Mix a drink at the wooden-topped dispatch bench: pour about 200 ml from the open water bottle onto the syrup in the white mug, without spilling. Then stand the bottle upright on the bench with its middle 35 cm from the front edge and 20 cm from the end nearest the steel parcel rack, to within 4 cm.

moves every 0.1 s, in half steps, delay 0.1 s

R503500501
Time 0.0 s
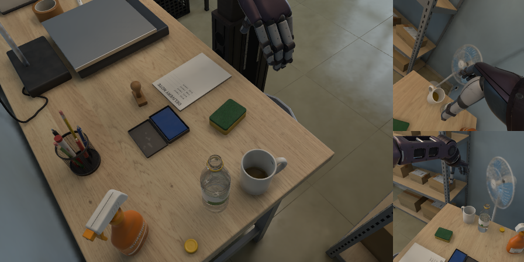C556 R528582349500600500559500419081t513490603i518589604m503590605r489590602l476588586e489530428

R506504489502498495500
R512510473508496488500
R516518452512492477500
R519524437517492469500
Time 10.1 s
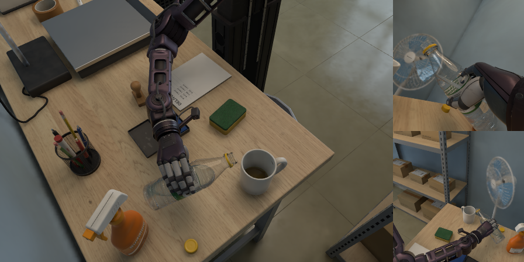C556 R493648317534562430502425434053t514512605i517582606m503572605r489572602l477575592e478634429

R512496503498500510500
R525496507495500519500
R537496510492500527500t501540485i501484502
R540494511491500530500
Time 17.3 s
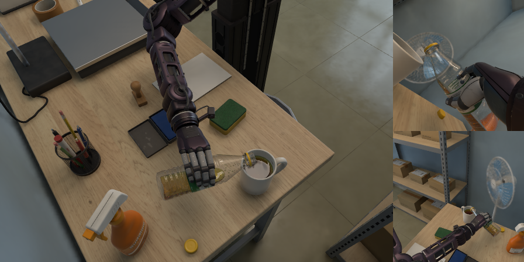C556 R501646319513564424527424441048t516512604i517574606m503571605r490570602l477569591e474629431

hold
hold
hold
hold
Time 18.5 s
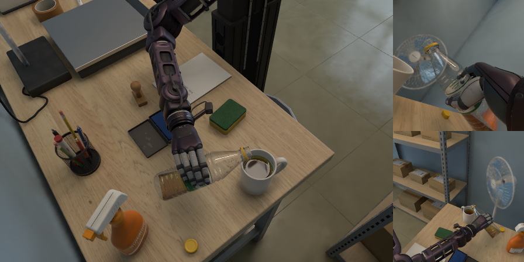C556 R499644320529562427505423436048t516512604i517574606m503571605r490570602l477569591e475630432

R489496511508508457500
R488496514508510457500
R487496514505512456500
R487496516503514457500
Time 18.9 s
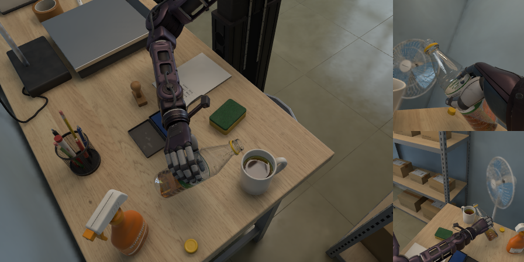C556 R497643322542556429480429433048t516512604i517574606m503571605r490570602l477569591e476632435

R488498518504514459500
R488498518502514460500
R488498518502514460500
R488498518500516459500
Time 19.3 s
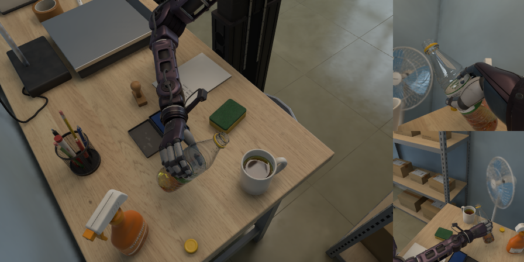C556 R494643325549545426456440434048t516512604i517574606m503571605r490570602l477569591e478636440

R489496520500516459500
R489496520499516457500
R489498520500516459500
R488500518498516460500
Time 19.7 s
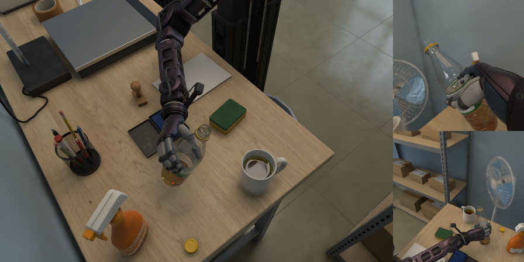C556 R492642329552531420434455440048t516512604i517574606m503571605r490570602l477569591e482640445

R487504516495514459500
R489508515493510459500
R490514513495508463500
R492522512496506476500
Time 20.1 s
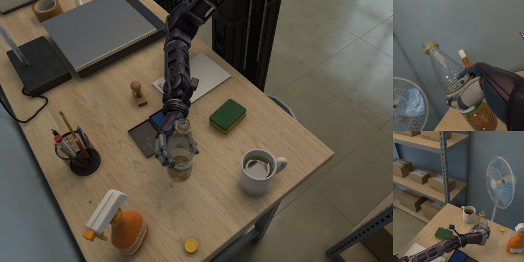C556 R489642332551515416420473446048t516512604i517574606m503571605r490570602l477569591e488646448

R495530509498504486500
R498530505
R501524502
hold
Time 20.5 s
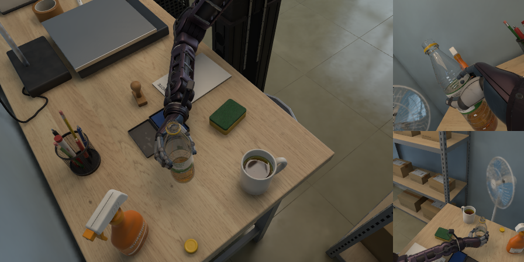C556 R487647333551510414417480449048t516512604i517574606m503571605r490570602l477569591e493650448

hold
R503500501
hold
hold
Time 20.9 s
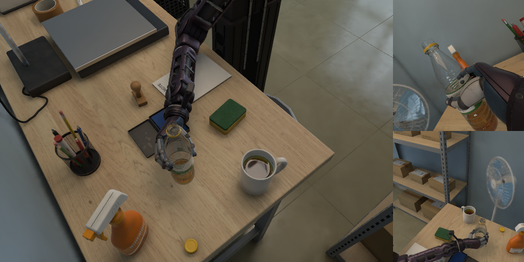C556 R487649333551510414417480449048t516512604i517574606m503571605r490570602l477569591e494650449

Rt500525494i500490500m500490499r500497500l500499500
Rt501500500i500499500m500499500r500499500l501500500
Rt500498500i500502500m500502500r500502500l500502500
Rt500498500i500504501m500504500r500505500l500502500
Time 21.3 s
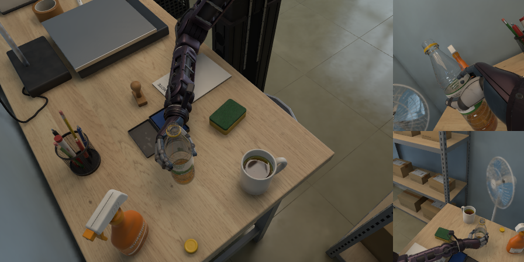C556 R487649333551510414417480449051t516510604i517575605m503571605r490570602l477570591e494650449

Rt499488499i500510500m500510500r500511500l500510499
Rt498478497i501510499m500517500r500515500l500516495
Rt498480497i501509498r500511500
Rt498491499i501504499r500507500l500508496
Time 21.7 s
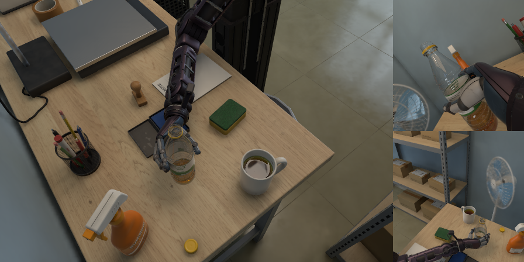C556 R487649333551510414417480449081t514492603i517587605m503586606r490584602l477584588e493650448

Rt499500501i500501500m501502500r500504500
Rm501500500
R494498511t500502501
R480496535500498500500
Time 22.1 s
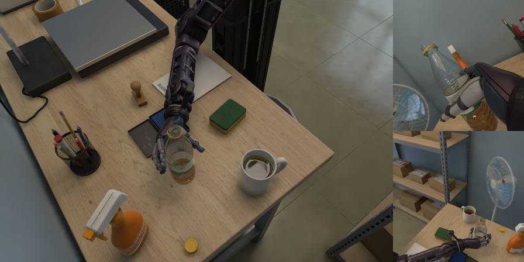C556 R487649333551510414417480448081t513489603i517588604m503590606r489590602l477588585e493650449

R464488559
R454478576
R456466575
R461460567
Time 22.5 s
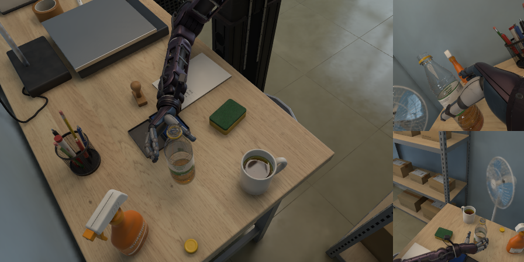C556 R482647342551510415417480448081t513489603i517588605m504590606r489590602l477588585e490647457

R469460555
R475462543
R484472529
R493484514
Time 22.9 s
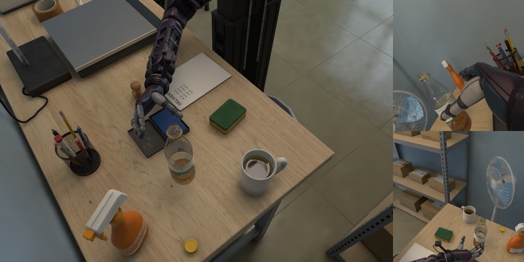C556 R474639354551510415417480448081t513489603i517588605m504590606r489590602l477588585e485638469

hold
hold
hold
hold
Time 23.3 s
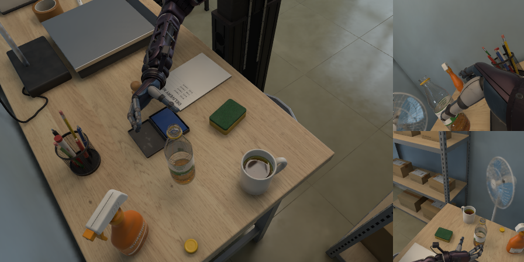C556 R473638355551510415417480448081t513489603i517588605m504590606r489590602l477588585e485637469

hold
R504500498
hold
hold
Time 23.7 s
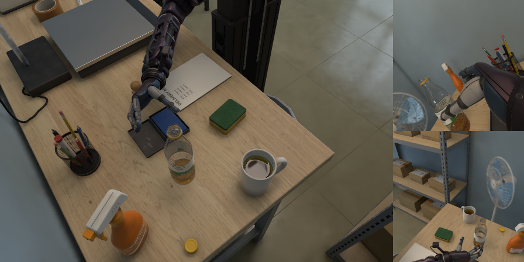C556 R473638355551510415417480448081t513489603i517588605m504590606r489590602l477588585e485637469

hold
hold
hold
hold
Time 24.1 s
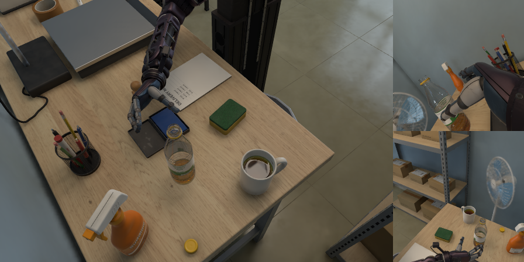C556 R473638355551510415417480448081t513489603i517588605m504590606r489590602l477588585e485637469

hold
hold
hold
hold
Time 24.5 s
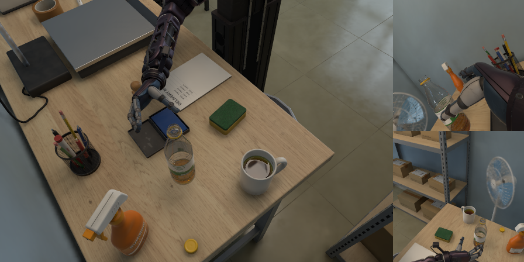C556 R473638355551510415417480448081t513489603i517588605m504590606r489590602l477588585e485637469

hold
hold
hold
hold
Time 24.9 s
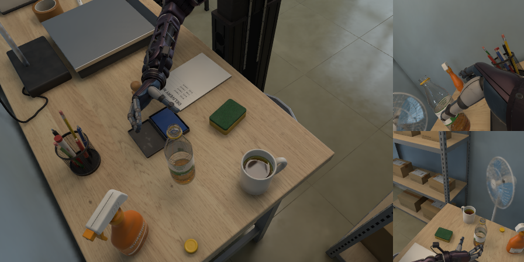C556 R473638355551510415417480448081t513489603i517588605m504590606r489590602l477588585e485637469

done
